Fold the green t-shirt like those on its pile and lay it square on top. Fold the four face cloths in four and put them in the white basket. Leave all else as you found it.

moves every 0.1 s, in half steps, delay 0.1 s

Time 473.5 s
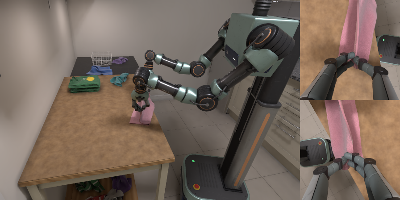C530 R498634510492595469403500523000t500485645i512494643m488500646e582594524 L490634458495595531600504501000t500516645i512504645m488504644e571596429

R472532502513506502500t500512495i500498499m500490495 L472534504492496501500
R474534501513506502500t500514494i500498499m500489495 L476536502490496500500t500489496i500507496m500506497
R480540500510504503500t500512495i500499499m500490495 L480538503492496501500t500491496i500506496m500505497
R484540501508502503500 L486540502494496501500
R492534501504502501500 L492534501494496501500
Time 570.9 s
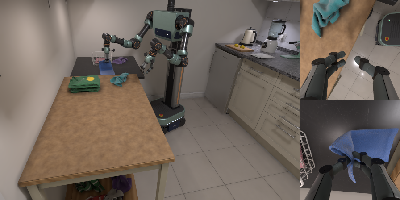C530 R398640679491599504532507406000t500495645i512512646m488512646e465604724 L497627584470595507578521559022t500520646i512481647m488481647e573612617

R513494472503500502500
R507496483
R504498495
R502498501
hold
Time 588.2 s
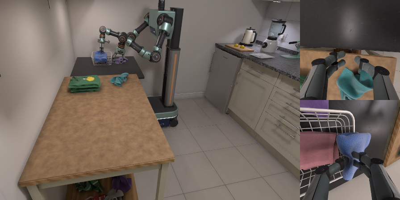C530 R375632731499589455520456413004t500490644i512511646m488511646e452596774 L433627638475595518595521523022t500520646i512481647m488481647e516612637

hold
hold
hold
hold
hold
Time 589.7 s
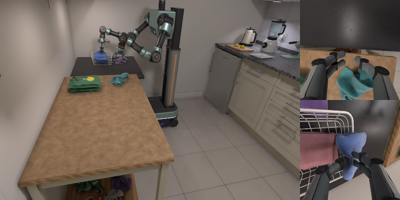C530 R375632730499589455521457412004t500490644i512511646m488511646e452596774 L434627637475595518595521523022t500520646i512481647m488481647e516612637

hold
R500500507
R497502518498502499500
R493506527494504498500
R491510533494504498500
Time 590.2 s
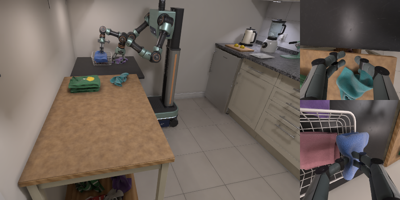C530 R374633732499589454520456413004t500490644i512511646m488511646e452596775 L434627637475595518595521523022t500520646i512481647m488481647e516612637

R491514536494502498500
R492516531494502498500
R494518532
R496520529498502499500
R496524529
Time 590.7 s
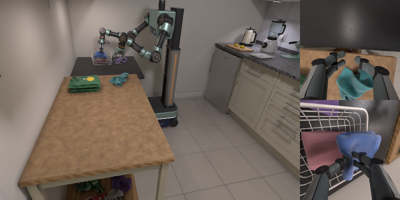C530 R371637741499587451517451414004t500490644i512511646m488511646e450595782 L434627637475595518595521523022t500520646i512481647m488481647e516612637

R496524526497500500500
R496524526
R497524528
R497522528502502501500
R494522528504502501500
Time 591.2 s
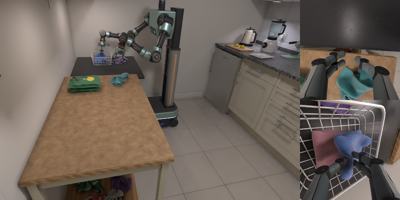C530 R370645748499586449517450415004t500490644i512511646m488511646e450595786 L434627637475595518595521523022t500520646i512481647m488481647e516612637

R496522529504500501500
R496520526504500501500
R496522529509500501500
R496520529510500503500
R498514523510500503500
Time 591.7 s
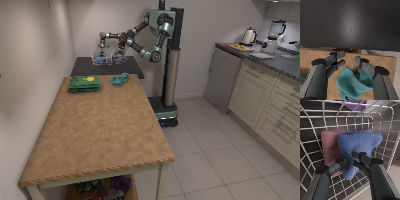C530 R368651756499589454517455412004t500490644i512511646m488511646e448593788 L434627637475595518595521523022t500520646i512481647m488481647e516612637

R500510517
R500504507504502501500
hold
hold
hold
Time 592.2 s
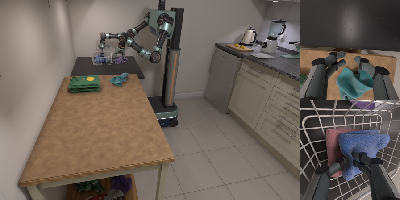C530 R367654759498591459517460410004t500490644i512511646m488511646e448592788 L434627637475595518595521523022t500520646i512481647m488481647e516612637

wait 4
R502498501502500501500t500522487i500481490m500481491
R503498502506500502500t500511494i500492495m500492496
R503496502509500501500t500492500i500508500m500508500
R503498502509500501500t500481502i500518501m500518501
R502498501508500503500t500480501i500519501m500519501
R502498501508500503500t500483501i500518501m500515501
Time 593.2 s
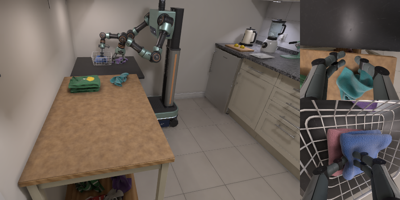C530 R367654760497593464518465408016t500483645i512516646m488517646e449593787 L434627637475595518595521523022t500520646i512481647m488481647e516612637

R502498501509500501500t500494500i500512500m500506500
R502496501509500501500t500499500i500508499m500501500
R502496501509500501500t500502500
R503498502507500500500i500499500
R503498502506498502500i500495501
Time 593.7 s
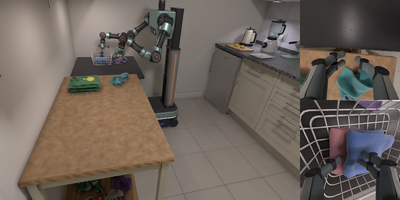C530 R367654760495596471519472406046t500469646i512535646m488530647e449594786 L434627637475595518595521523022t500520646i512481647m488481647e516612637

R502496501508498503500i500494501
hold
R502498501i500496500
hold
hold
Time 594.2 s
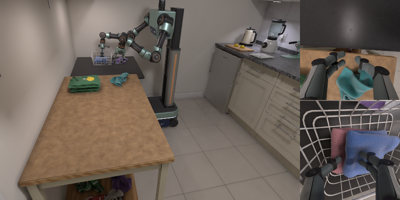C530 R367654761494597475520477405042t500470646i512530647m488529647e450595784 L434627637475595518595521523022t500520646i512481647m488481647e516612637

hold
R503482500t500505500i500494500m500495500 L494498505t500505500i500496500m500495500
R503464500 L483498513
R503444500500502500500t500505500m500495500 L476496522503500500500t500504500
R504430495501506498500t500506499i500495499m500495499 L470496528
R505424489500512497500t500501500i500499500m500499500 L470498528503500500500
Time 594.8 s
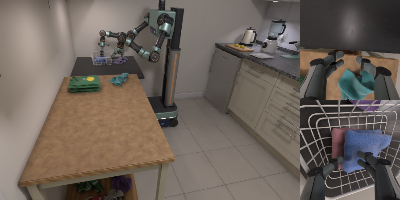C530 R367647760494597475519477405033t500474645i512524647m488525647e450595785 L430627639475595519595520523030t500524646i512477647m488477647e512612641

R506426485499518494500m500499500 L473498527503500500500
R510436480500524493500 L476496527504502501500
R512450474499528492500i500501500 L476498529
R513470472499530492500 L481498526503500500500
R513482475499530492500 L484496525
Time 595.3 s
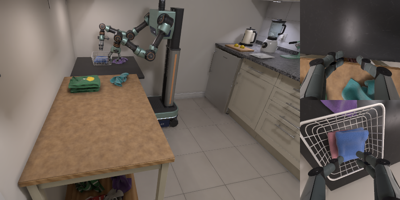C530 R369629756494597476500476403030t500476645i512523647m488523647e448593782 L422627647475594522595519523031t500525646i512477647m488477647e504611650

R516488475499530492500 L485496521
R518490476499530492500 L486498519503500500500
R520492475499530492500 L489498519
R522494474499530492500 L490498517
R523494472500532493500 L490498517502500501500
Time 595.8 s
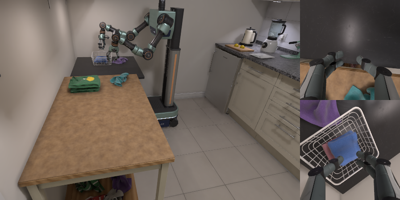C530 R373626749495597477470477408030t500476645i512523647m488523647e450594777 L417627653476594524596518524031t500525646i512477647m488477647e499610656

R522494474500532493500 L490496517
R523494472499530492500 L493496517503500500500
R521496471499530492500 L493498517
R520498470499530492500 L493500517
R520500470499532492500 L491498519
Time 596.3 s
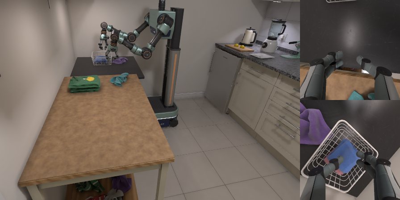C530 R378625741496597478442479421030t500476645i512523647m488523647e453597771 L414627658477594526596517524031t500525646i512477647m488477647e496609660

R521498471499530492500 L493496520
R521498471499530492500 L494496518
R521498468499532492500 L493498517
R519500467500532493500 L493498517
R520500465500530493500 L494498515
